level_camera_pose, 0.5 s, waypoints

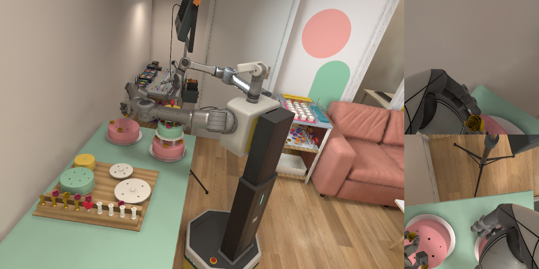R -160 687 1722, -69 41 -60, 31 91 27, 104, tips 9 -10 133, 25 112 135, 6 113 135, -11 113 131. L -400 893 1685, -4 100 2, 91 5 -42, 22, tips 15 -32 134, 26 -69 135, 7 -70 136, -11 -47 60. Base. Camera 1027, 7 50 86, 99 -15 0
R460672680431541440531591527104t500500500i500500500m500500500r500500500 L400723671496600502591505458022t500500500i500500500m500500500r500500500 B500500500

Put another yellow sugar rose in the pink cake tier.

R460672681431542441531591527104 L400730671496600502591505458007t500500499i500499500m500501500 B500500499
